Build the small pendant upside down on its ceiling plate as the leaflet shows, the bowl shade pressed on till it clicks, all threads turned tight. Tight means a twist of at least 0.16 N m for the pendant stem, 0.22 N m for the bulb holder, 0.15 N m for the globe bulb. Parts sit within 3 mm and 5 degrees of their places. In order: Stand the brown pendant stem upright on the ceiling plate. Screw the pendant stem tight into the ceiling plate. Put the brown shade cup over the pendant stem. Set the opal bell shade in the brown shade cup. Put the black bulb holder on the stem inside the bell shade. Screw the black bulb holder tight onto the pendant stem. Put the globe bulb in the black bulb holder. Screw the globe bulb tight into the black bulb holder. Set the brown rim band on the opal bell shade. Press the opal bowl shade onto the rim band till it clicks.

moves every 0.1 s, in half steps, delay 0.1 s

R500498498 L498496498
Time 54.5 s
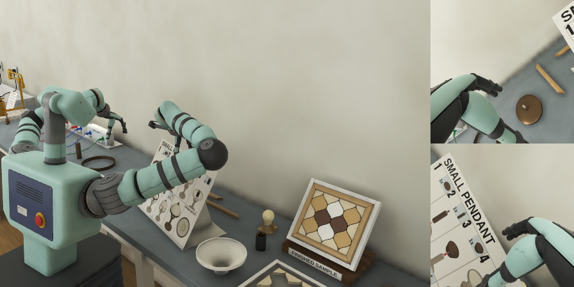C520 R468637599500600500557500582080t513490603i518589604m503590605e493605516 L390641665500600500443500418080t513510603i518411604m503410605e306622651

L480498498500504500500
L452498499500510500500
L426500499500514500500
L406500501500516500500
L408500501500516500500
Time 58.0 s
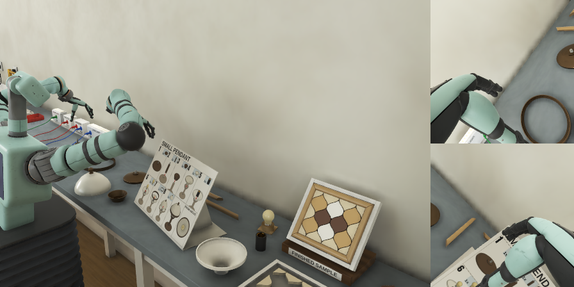C520 R418637644500600500573500568080t513490603i518589604m503590605e428605555 L330642731500600500416500445080t513510603i518411604m503410605e241616713

B505566501
B505563501
B505560500
B504555500
B504550500
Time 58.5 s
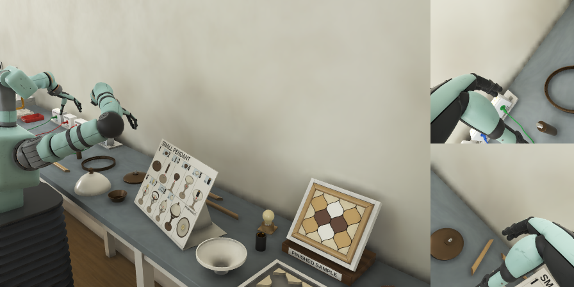C520 R395637672500600500573500569080t513490603i518589604m503590605e406605584 L307642759501600500416500445080t513510603i518411604m503410605e218616741

B503543500
B503536500
B502528501
B502520501
B501511500
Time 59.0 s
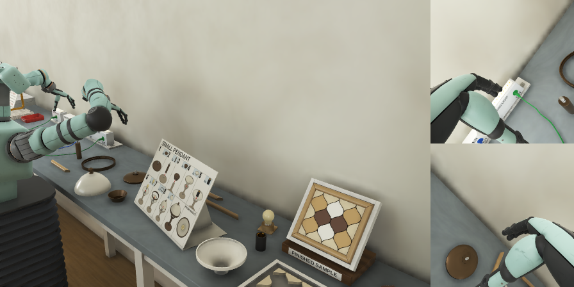C520 R382637689500600500573500569080t513490603i518589604m503590605e391605601 L294642776501600500417500445080t513510603i518411604m503410605e204616759

hold
hold
hold
hold
hold
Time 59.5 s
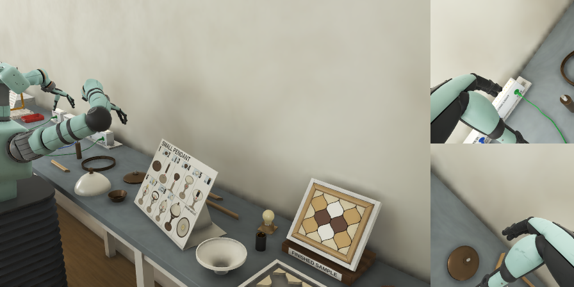C520 R382637689500600500573500569080t513490603i518589604m503590605e390605603 L294642776500600500416500445080t513510603i518411604m503410605e202616761

hold
hold
hold
hold
R480508518500492500500t500504501i500496501m500496500
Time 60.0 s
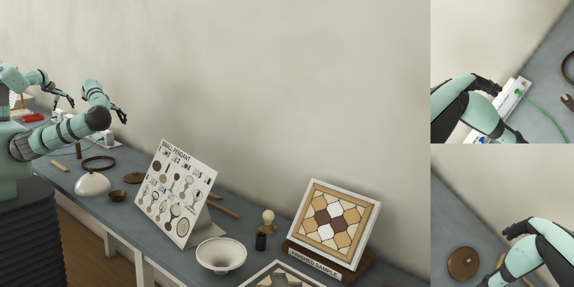C520 R381637690500600500573500569080t513490603i518589604m503590605e390605604 L294642777500600500417500445080t513510603i518411604m503410605e202616761

R456522543500482500500t500510501i500490501m500490500
R440530560500474500500t500511501i500488501m500488500
R429536572500470500500t500513500i500488500m500488500
R425538574502468500500t500511500i500489500m500488500
R425538574502466500500t500504500i500498500m500498500
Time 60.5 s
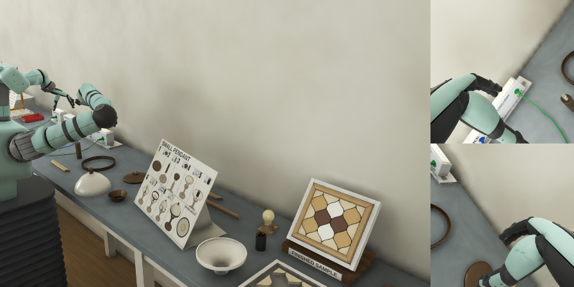C520 R367645705500600499557501582060t513503605i518575606m503576605e391607618 L294642777500600500417500445080t513510603i518411604m503410605e202616761

R425538574502466502500t501519498i500488499m500493499
R425538574502466502500t500503500i500497500m500496500
R427538574502466500500t501514498i500491499m500494499
R425538574502466500500t500495500i500503500m500499500
R425538574502466502500e470546581
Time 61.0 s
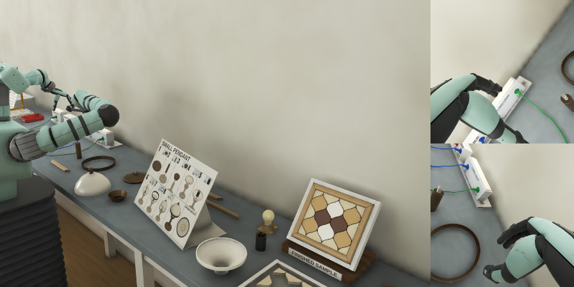C520 R347656726500600499528501596037t513517604i518565605m503568605e388613643 L293642777500600500417500445080t513510603i518411604m503410605e202616761

R427538574502466502500t499493501
R427538574502466500500
R427538572502466500500
R429538572502466502500
R433536569504470502500
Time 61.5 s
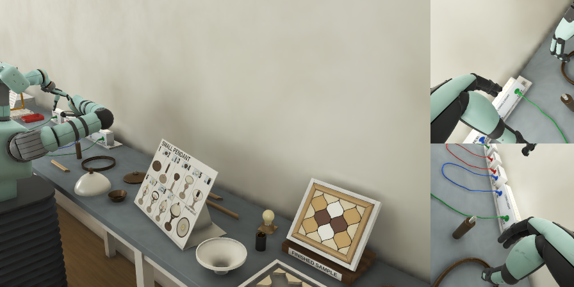C520 R326668748500600498495502600046t513510605i518569605m503569605e376623665 L293642777500600500417500445080t513510603i518411604m503410605e202616761

R442530558504474500500
R454522545502480500500
R474510525502490502500
hold
hold
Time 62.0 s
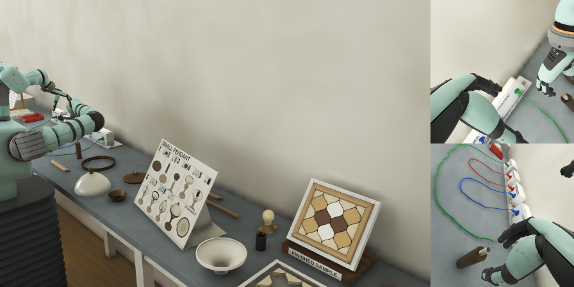C520 R314675761500600499477501597046t513510605i518569605m503569605e363630677 L293642777500600500417500445080t513510603i518411604m503410605e202616761

R504496496502500500500
R500496498
R487496507
R477496512502498498500e475492515
R482496506e483490510
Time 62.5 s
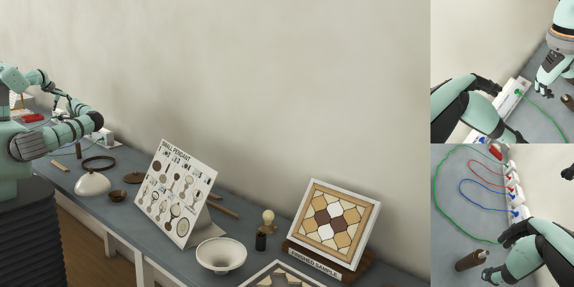C520 R312675762500600500477500597046t513510605i518569605m503569605e361630678 L294642777500600500417500445080t513510603i518411604m503410605e202616761

Re494496503
hold
hold
hold
R500498498
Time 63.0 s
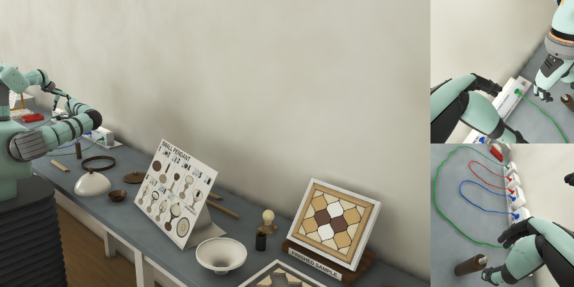C520 R311675763501600501476500597046t513510605i518569605m503569605e360628679 L294642777500600500416500445080t513510603i518411604m503410605e202616761

R498510498
R498530498500502502500e494508505
R498546498e494512505
R500556498
R500554496
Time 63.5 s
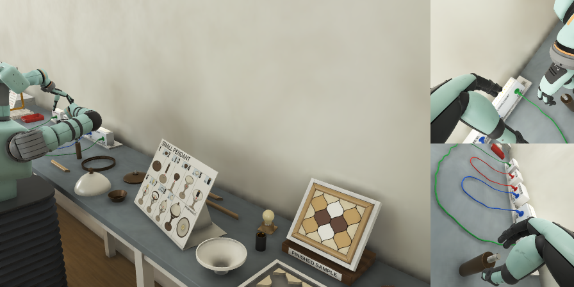C520 R311683763500600500477500597046t513510605i518569605m503569605e359630680 L293642777500600500417500445080t513510603i518411604m503410605e202616761

R500542496500500500500
R500528496
hold
hold
hold
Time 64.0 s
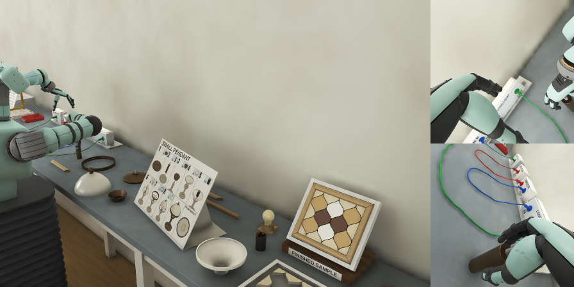C520 R311692763500600500477500597046t513510605i518569605m503569605e358636680 L293642777500600500417500445080t513510603i518411604m503410605e202616761

hold
hold
R500494496
R499494494
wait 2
Rt500503500i500498500m500499500
Rt500508500i500493500m500493500
Rt500513500i500488500m500489500
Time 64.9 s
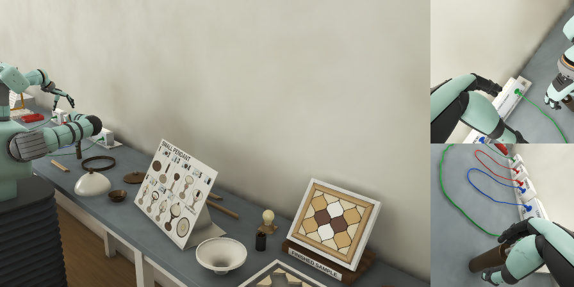C520 R311691763500600500477500597045t513510605i518569605m503569605e359636680 L293642777500600500417500445080t513510603i518411604m503410605e202616761

Rt500512500i500488500m500489500
Rt500503499i500496500m500497500
Rt501512496i500492498m500497499
Rt503526490i499485494m500493497
Rt504533485i499478491m500489496
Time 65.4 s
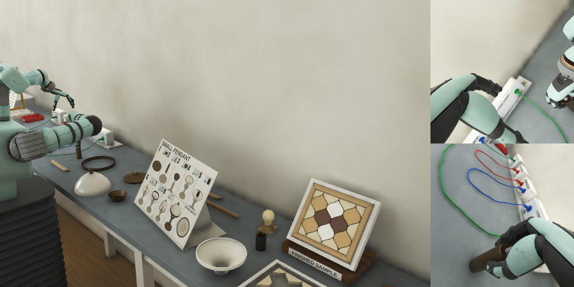C520 R311691763500600500477500597023t513522604i518557605m504558605e359636680 L293642777500600500417500445080t513510603i518411604m503410605e202616761

R500494498t503529487i499480492 L502498496
R500478496t503530486i499478491m501488496 L521506486498502498500
R502456496 L548518475496506498500
R518442484500504500500 L575528464496508496500
R539440470500510500500t504534483i502476490m501487495 L592536457493510495500
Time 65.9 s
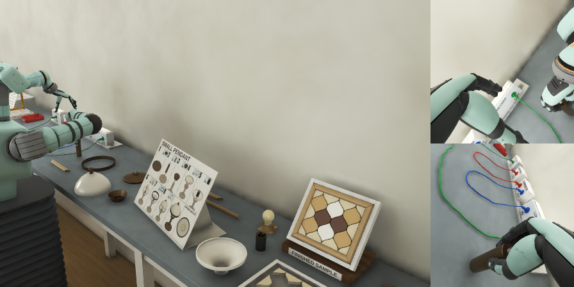C520 R311687763500600500477500597018t513525604i514556604m503557604e359633680 L298644774501600498415500447080t513510603i518411604m503410605e207620765

R564456453500516500500t504533483m501488495 L598538452493512495500
R584476437500520500500t503532484i502478491e569484445 L598538452493512495500
R591488430500522500500t503529486i496485494m501488495 L596540452493512495500
R591492430498522500500t504524490i494494498m501485495 L596540454493512495500
R592492432498522500500t503519492i495501501 L596540454493510493500
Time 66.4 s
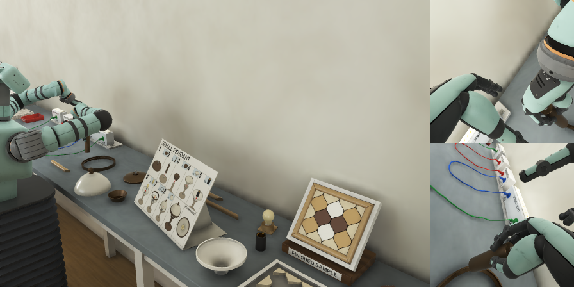C520 R329678750500600501492499600008t512531602i522542601m503563606e375625666 L325656762504600491410500456080t513510603i518411604m503410605e234634775

R592492432498524500500t502511497i498498500m501478493 L594540454493510493500
R593492430498524500500t502511496m500489497 L594540454493512493500
R593494430498524500500t501486505i501507503m500506504 L596540456493512493500
R593494430498524498500i501508503m500508504 L598540456493512493500
R575494444500518498500 L577530464495508494500
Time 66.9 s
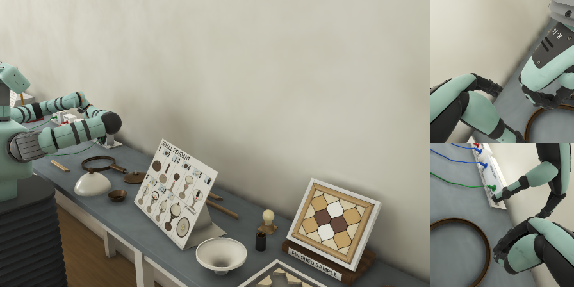C520 R355676731499600501515500599000t512538601i517546603m503547603e389622644 L352668750508598483406502466080t513510603i518411604m503410605e259646772

R535496472 L534514482
R505496493498502500500
L494498503
Rt500499500
hold
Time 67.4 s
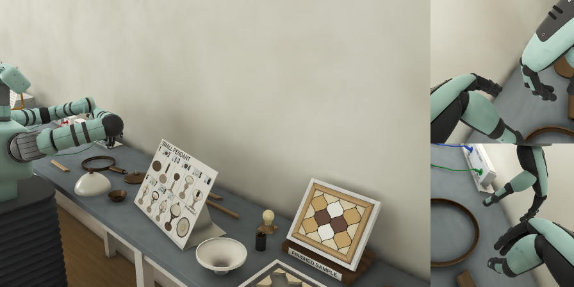C520 R365676724499600500523500597014t513526604i518553605m504553605e392621635 L363672745509598481405503470080t513510603i518411604m503410605e268650768

hold
R516486478500506500500t500496500i500504500m500504500 Lt500497501i500503501m500504500
R534474460500512500500t500490500i500510500m500509500 Lt500491501i500509501m500509500
R547466447500516500500t500485500i500514500m500514500 L498496496t500488501i500511501m500512500
R554462438500518500500i500512500m500512500 Lt500488500i500512500m500512500
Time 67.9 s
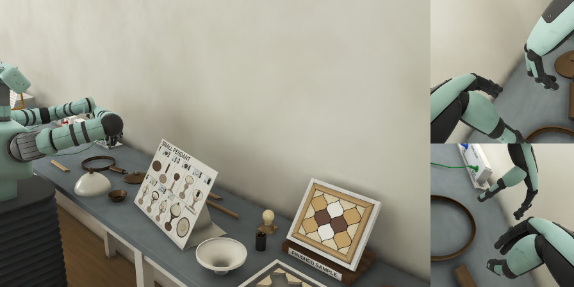C520 R369674720499600500527500596021t513522604i518557606m504557605e393619630 L363672745509598481405503470080t513507604i518415605m503414605e268650769

R561458431500520500500 Lt500489500i500510500m500511500
R563458429498522500500 L501500494502498502500t500491500i500506500m500504500
R563458431498522498500 L514510475509488509500t500498500i500501500m500501500
R563456431500522498500 L525520451518474516500t500495500i500502500m500502500
R563456429500522500500 L534524436526466521500t501482498i500511499m500507499
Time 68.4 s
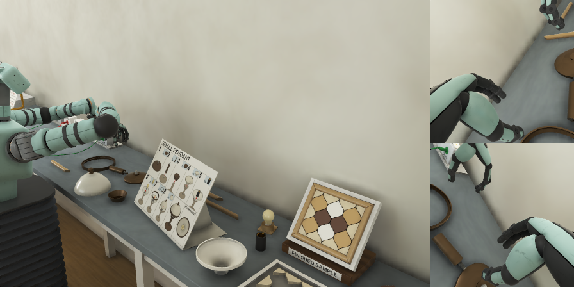C520 R385663702500600500545500589045t513510604i518568606m504568605e393613608 L364674742507598484406501466052t513492605i518428606m504427605e271649767

R563458429498522500500 L539528428531464525500t499500500i500501500m500502500
R563458431498522500500 L541530428531462525500t500504500i500499500
R562456433500522500500 L539530430531460525500
R558458436500520498500 L539532430531460525500
R554460438498518498500 L539532430530462523500
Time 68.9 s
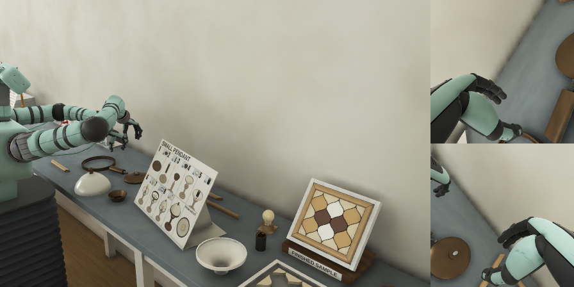C520 R404652682499600501563500578046t513510604i518568606m504569605e388610589 L374683725484598510424495435048t513490605i518430605m504429605e300639746

R543466449498516500500 L532528438526468519500e570498340
R532474463500512498500 L516516460517480512500e537500386
R514484480500506498500 L503502486506492503500
R500492498
hold
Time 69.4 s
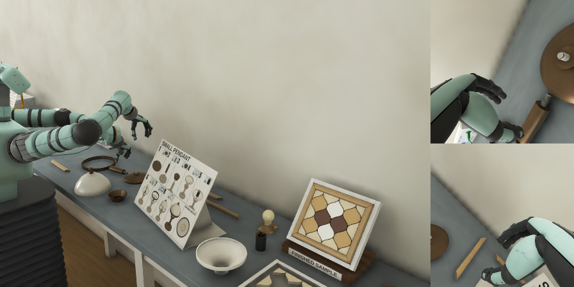C520 R415644669500600501572500569046t513510604i518568606m504569605e384609581 L381689712465591523443500418049t513492605i518430605m504429605e315637714

hold
hold
hold
L496496496
R494496501 L492494499
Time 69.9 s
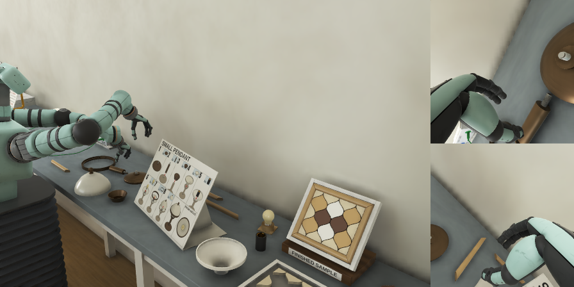C520 R415644670500600500572500569046t513510604i518568606m504569605e384609581 L381689712466591523443499418049t513492605i518430605m504429605e315637714

hold
hold
L496496498
hold
L494500499
